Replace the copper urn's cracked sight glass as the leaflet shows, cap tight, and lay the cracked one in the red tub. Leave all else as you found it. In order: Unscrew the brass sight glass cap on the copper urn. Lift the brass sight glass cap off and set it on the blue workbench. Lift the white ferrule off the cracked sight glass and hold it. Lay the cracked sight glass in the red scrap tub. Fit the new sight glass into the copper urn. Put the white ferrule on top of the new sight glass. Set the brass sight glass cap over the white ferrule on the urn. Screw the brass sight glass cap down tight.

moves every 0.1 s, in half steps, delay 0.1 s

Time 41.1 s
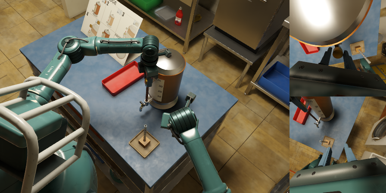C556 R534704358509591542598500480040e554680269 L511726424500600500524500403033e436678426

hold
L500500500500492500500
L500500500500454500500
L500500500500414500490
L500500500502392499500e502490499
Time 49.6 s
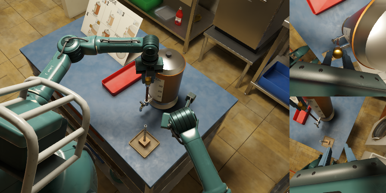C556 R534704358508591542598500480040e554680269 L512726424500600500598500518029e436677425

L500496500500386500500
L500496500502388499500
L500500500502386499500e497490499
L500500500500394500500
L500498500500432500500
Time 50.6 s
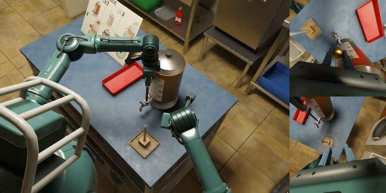C556 R534704358509591542598500480040e554679269 L512725424500600500507500600029e436674425

L501454497
L500440500
L500442500
L498458501
L500478500
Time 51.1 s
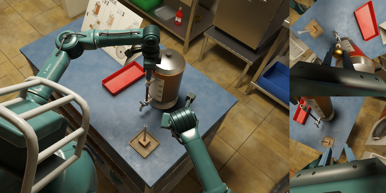C556 R534704358509591542598500480040e554679269 L512713423500600500507500600029e437670424

L500492500
hold
hold
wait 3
L480504497
L457512495e456500519
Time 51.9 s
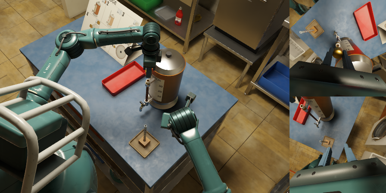C556 R534704358509591542598500480040e554679269 L511711423500600500507500600029e437669423

L428518492e426502527
R497500504 L409522491
R496504518 L398528490
R492510540500502500497 L395530489
R487518566 L398540490
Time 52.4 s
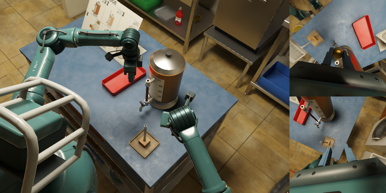C556 R534704361509591542598500480040e554680270 L491717421500600501507499600029e419671430

R482522586 L403552492
R480524596 L420570494
R480524599 L442586497e439534500
R480524599 L467600497e466530500
R480526599500500500497 L486606498e485528501
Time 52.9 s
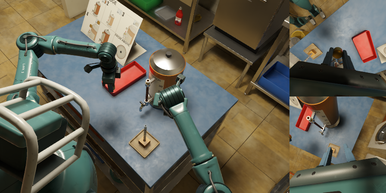C556 R529710383509591541598500479037e550680291 L470734419500600500507500600029e397679432

R480524596 L496610500
R483522588502502499500 L498608501
R486516568 L500608500
R490510546 L500606500
R497504524 L500602500502500499500
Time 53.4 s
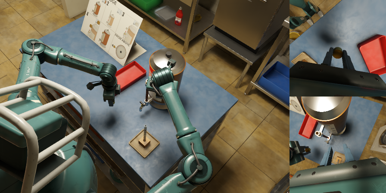C556 R524716405509591541598500478034e540681311 L469763419500600499507501600029e397688432

L498594501
L500572500e518520500
L500548500
L501522502
L500508500
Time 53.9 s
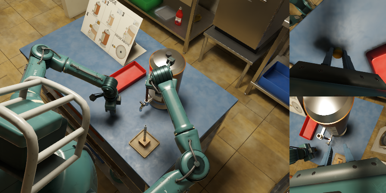C556 R524716407509591541598500478034e538681313 L469782419500600500507500600029e401695432

hold
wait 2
L500504500
L500508500
L500512500
L500512500
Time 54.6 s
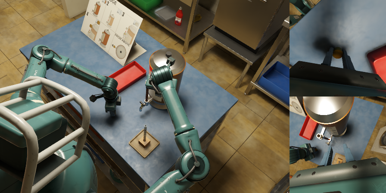C556 R524716407509591541598500478034e538681313 L469783419500600500507500600029e402696432

L498512501
L498510501
L500500500
hold
hold
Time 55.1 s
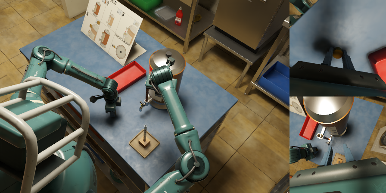C556 R524716407509591541598500478034e538681313 L469784419500600500507500600029e402697432

hold
hold
hold
R487502518 L498500501500500500515
R472506537 L498496501
R453510561 L498478501
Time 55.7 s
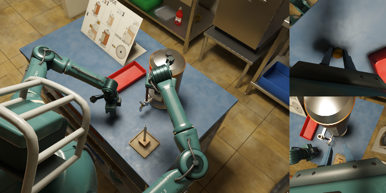C556 R522717409509591541598500478034e538681314 L469784419500600500507500600038e402697432

R443514573 L498458501498498501500
R449520570 L500452500492488502500
R463526558 L496458497484478504500
R482530539 L497466499480470506500
R495528521 L495472498479470507500
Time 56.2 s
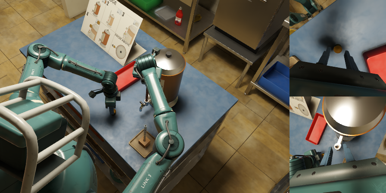C556 R511722425509591541598500478034e522682329 L468775419499600493496507600044e399694432

R503516505 L496476497478470505500
L496476497478470505500
R500500500 L495476498479468507500
L496476497479468507500
L497476499478468505500
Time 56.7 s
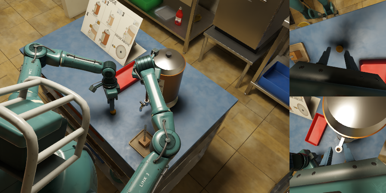C556 R511725426509591541598500478034e520683330 L467768419498596473468525591044e396693432

L497476499478470505500
L497474499478470505500e486492498
L497474499479470507500
L499474498479468507500
L499476498478470505500
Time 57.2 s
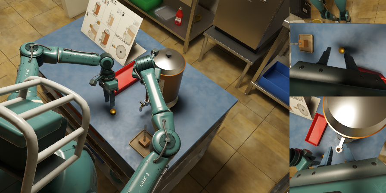C556 R511725426509591541598500478034e520683330 L467761419503589455443539572044e393692432

L498476501480470504500
L498478501482474505500
L499482498487480505500
L500490500490486503500
L500496500
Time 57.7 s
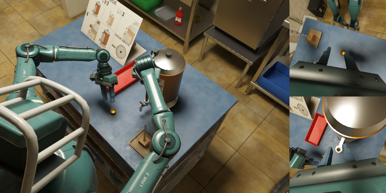C556 R511725426509591541598500478034e520683330 L467756418511581443427546551044e390692431

hold
hold
R502500499500500500497 L505494502497494499500
R504502498 L509488504494486501500
R502502499500500500497 L514484506490476503500
R500500500500500500497 L517480507488470504497
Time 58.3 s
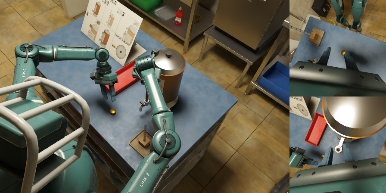C556 R511725426509591541598500478031e520683330 L467754419515579441424547544044e389692431

R500494500 L521476509486466503500
R500486500500500500497 L522474511486464503500
R500478500 L523474509484464504500
R499472498500500500497 L523474509484464504500
R503462489 L521476509486464503500
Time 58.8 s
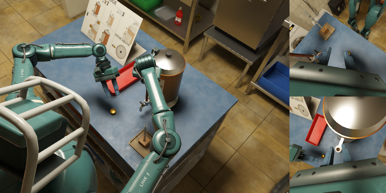C556 R511722426509591541598500478025e520682330 L473748421530573438413548514041e387692430

R510456477500500500497 L522476511486464503497e485490497
R523466445 L522474511484464504500
R533482417500500500497 L523474510483466502500
R541494402 L523474510483468502500
R542496399498500501497 L522474511481468503500
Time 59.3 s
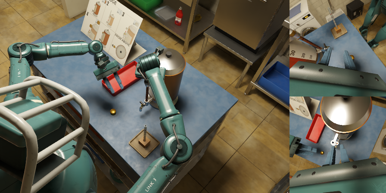C556 R515714416510590542598500478016e530679322 L478742424547565441413544479038e383691430

R539496398 L520474512479468502500
R540494400498500501497 L519476510476468501496
R540494400 L521474509474470502500
R541496397498500501497 L522472511473472501500
R539496398 L522472511473472501500
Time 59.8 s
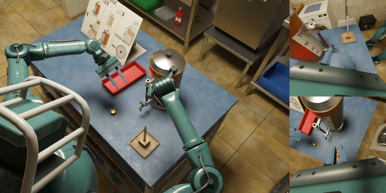C556 R526712390510590542598500478010e547680299 L484735427562555444422534447034e381691429

R542494399500500500497 L520474512473472501500
R540494400 L520474512473474501500
R540496400 L520474512473474501497
R539496398 L522474511473472501500
R540494400 L522474511475472500500
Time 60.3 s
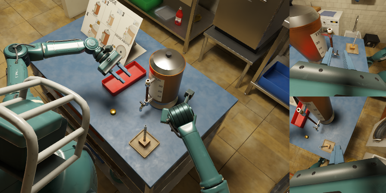C556 R536710364510590542598500478000e554682272 L489728430575543449438517423031e380691428

R540494400 L527472508475474500500
R538494401 L531470504478478500500
R537496406 L535474493487486500500e510510502
R535496416 L532480488e516510505
R526496437498500501500 L519490490e513506504
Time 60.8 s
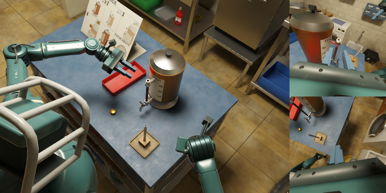C556 R547709338510590542598500478000e552685245 L497721431584534458455500411031e380692428

R516498458 L508494498e505502502
R508498480
L500502500
hold
hold
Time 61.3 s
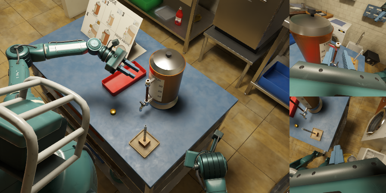C556 R551708328509591541598500478000e548685235 L499719430584534458456500410031e382692429

R492502520
R484502542500500500510
R475504572500500500508
R467504592500500500511
R463506601
